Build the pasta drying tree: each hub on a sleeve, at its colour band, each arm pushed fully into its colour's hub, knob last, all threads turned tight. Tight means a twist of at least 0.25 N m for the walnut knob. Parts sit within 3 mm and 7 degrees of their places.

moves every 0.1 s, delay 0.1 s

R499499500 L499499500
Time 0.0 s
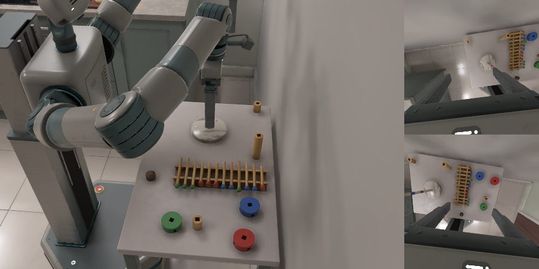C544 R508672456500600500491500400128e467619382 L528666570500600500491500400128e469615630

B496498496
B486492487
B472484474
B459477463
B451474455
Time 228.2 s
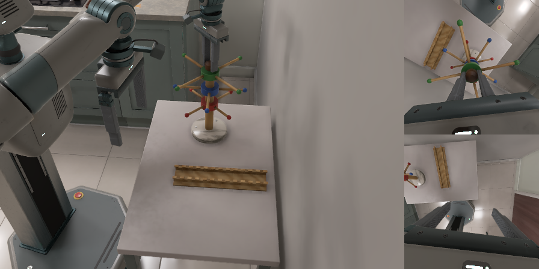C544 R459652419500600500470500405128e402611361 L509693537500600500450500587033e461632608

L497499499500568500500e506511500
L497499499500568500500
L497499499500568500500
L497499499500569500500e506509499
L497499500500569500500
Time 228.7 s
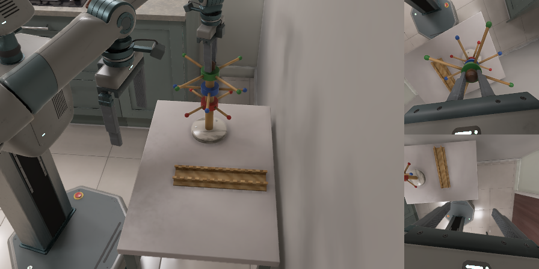C544 R459652419500600500470500404128e402611361 L509693537500600500547500588033e463637609

L497499500500569500500
L498499500500569500500e505508498
L498499500500569500500
L498499500500568500500
L498499500500568500500
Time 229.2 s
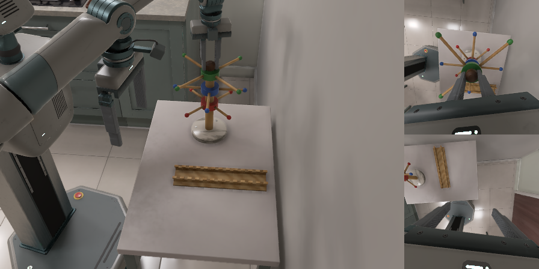C544 R459652419500600500470500405128e402611361 L509693537500600500600500505033e465640609

L498499500500568500500e505508498
L498499500500568499500
L498499500500568499500
L498499500500568499500e504507498
L498499500500568500500
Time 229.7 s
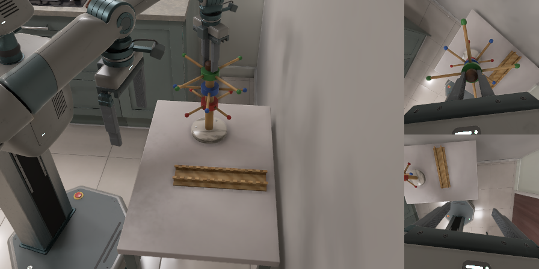C544 R459652419500600500470500404128e402611361 L508693537500600500564500423033e466644609

L498498499500568500500
L498498499500568500500e504508499
L498498499500565500500
L498498499500553500500
L498499499500538500511
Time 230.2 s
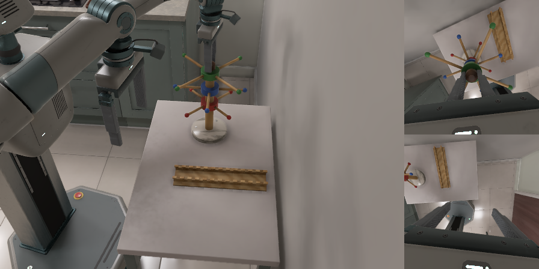C544 R459652419500600500470500404128e402611361 L508693537500600500459500409033e468647609

L498499499500521500500
hold
hold
hold
hold
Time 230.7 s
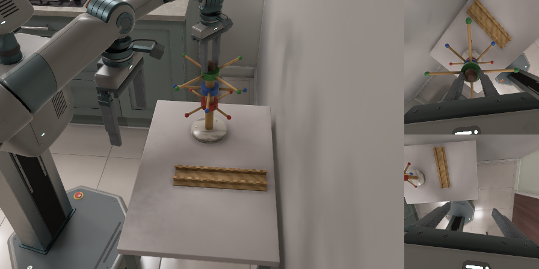C544 R459652419500600500470500404128e402611361 L508693537500600500430500428044e468649609

L499499500500492500500
L499499500500481499500e499495499
L499498500500463499500
L498498500500447500500
L498498499500437500500e498492499
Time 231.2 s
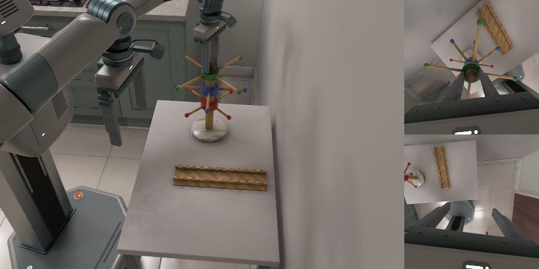C544 R459652419500600500470500405128e402611361 L508693537500600500446500416044e468648609

L499499499500433500500
L499499499500433500500
L499499500500432500500e498493499
L499499500499432500500
L499499500500432499500
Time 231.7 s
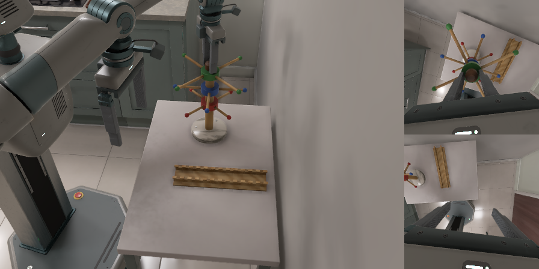C544 R459652419500600500470500405128e402611361 L508693537500600500549500413044e467645609

L498499499500433500500e498492499
L498499499500433500500
L498499499500432500500
L499499500500432499500e497491499
L499498500500432499500
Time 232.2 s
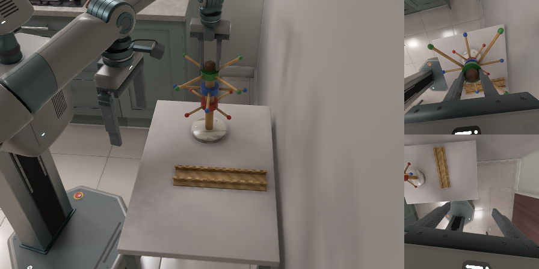C544 R459652419500600500470500404128e402611361 L508693537500600500600500496044e465642609

L499498500500432500500
L499498499499432500500e497491498
L499499499500432500500
L499499499500433499500
L498499499500433500500e497490497
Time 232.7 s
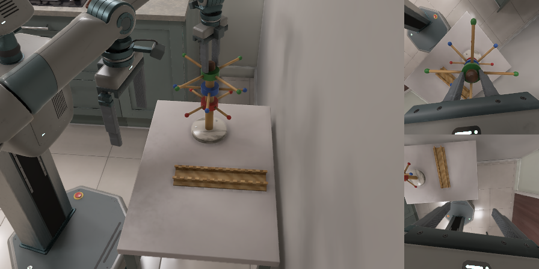C544 R459652419500600500470500405128e402611361 L508693537500600500555500583044e464637609

L498499500500433500500
L498499500500432500500
L499498500500432500500e497489497
L499499500500432500500
L499498500500432500500
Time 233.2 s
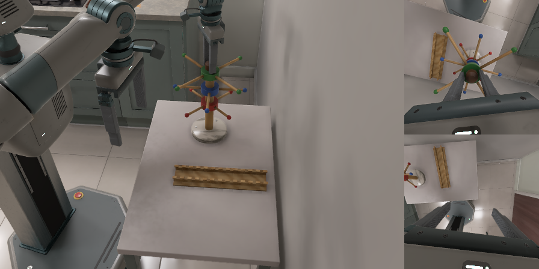C544 R459652419500600500470500404128e402611362 L508693537500600500458500591044e462633608

L499499499500432500500e496487495
L499498499500432500500
L498499500500435500500
L498499500500447500500
L499499500500462500500
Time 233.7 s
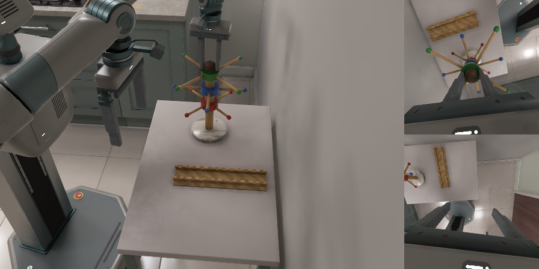C544 R459652419500600500470500405128e402611362 L508693537500600500402500522044e459628607

L499499500500479500500
hold
hold
L498499499501500500460
L498499499501500500460
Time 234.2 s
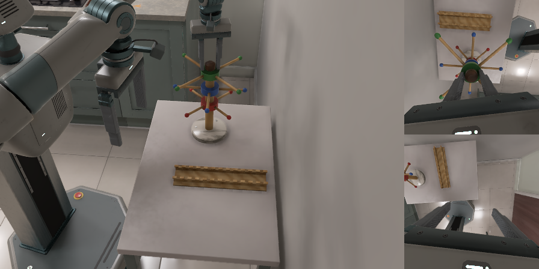C544 R459652419500600500470500404128e402611362 L508693537500600499401500487042e459627607

L498499499500500500466
hold
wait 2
L498499499500509500500
L498499499500520500500e503501498
L498499499500538500500
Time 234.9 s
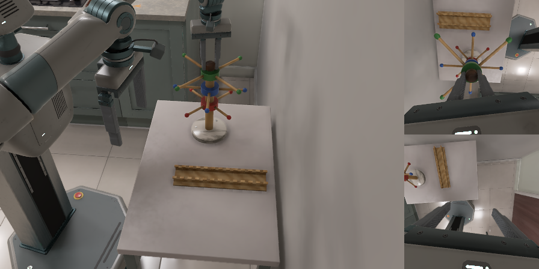C544 R459652419500600500470500404128e402611362 L509693537500600500400500492033e459627607

L498499499500553500500
L498499499500563500500
L498499499500567500500e507512500
L498499499500568500500
L498499499500569500500
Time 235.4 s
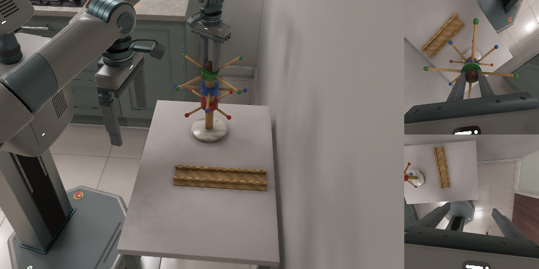C544 R459652419500600500470500405128e402611361 L509693537500600500426500568033e461631608

L497499499500569500500e506511500
L497499499500569500500
L497499499500568500500
L497499499500568500500e505510500
L497499499500568500500
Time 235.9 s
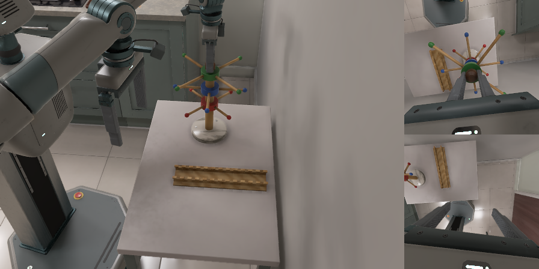C544 R459652419500600500470500405128e402611361 L509693537500600500520500598033e463635609

L497499499500568500500
L497499499500568500500e505509500
L498499500500569500500
L498499500500569500500
L498499500500569500500e505509499
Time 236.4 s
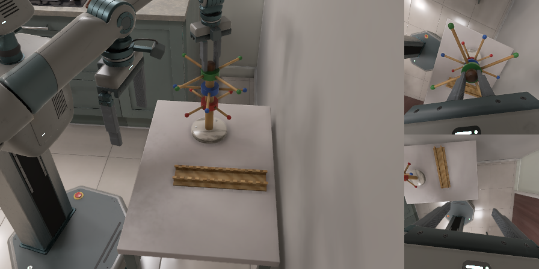C544 R459652419500600500470500404128e402611361 L509693537500600500594500534033e464639609

L498499500500568500500
L498499500500568500500
L498499500500568500500e504508499
L498499500500568500500
L498499500500568500500
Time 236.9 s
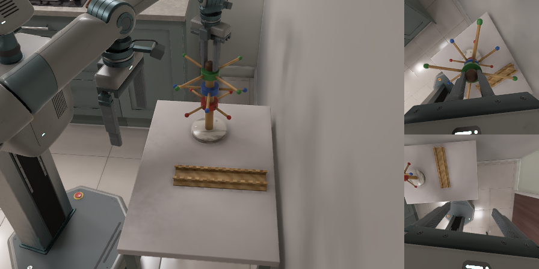C544 R459652419500600500470500405128e402611361 L508693537500600500578500437033e466643609

L498499500500568500500e504507498
L498498500500568500500
L498498499500568500500
L498498499500568500500
L498498499500565500500e504507498
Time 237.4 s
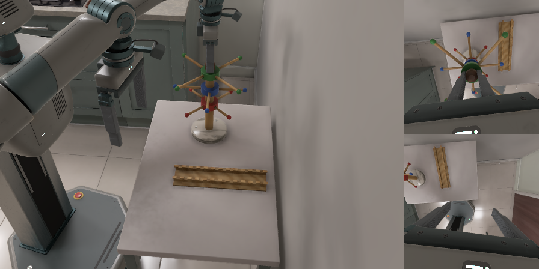C544 R459652419500600500470500405128e402611361 L508693537500600500487500401033e467646609

L498498499500553500500
L498499499500538500511
L498499499500521500500
hold
L499499500
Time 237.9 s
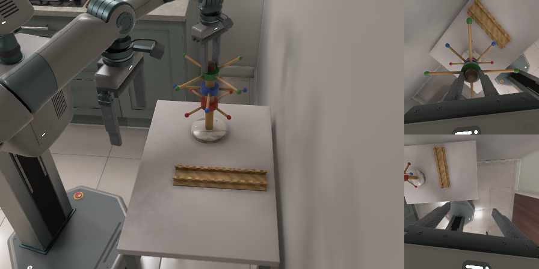C544 R459652419500600500470500404128e402611362 L508693537500600500430500428044e468649609

hold
hold
hold
L499499499500492500500
L499499499500482500500
L499499499500463500500e499494499
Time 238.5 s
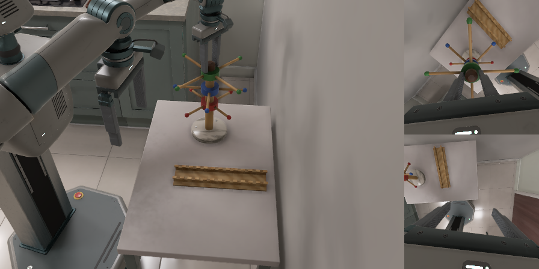C544 R459652419500600500470500405128e402611362 L508693537500600500433500426044e468649609

L498499500500447500500
L498498500500437500500
L498499500500433500500e498492499
L499498499500432500500
L499499499500432500500
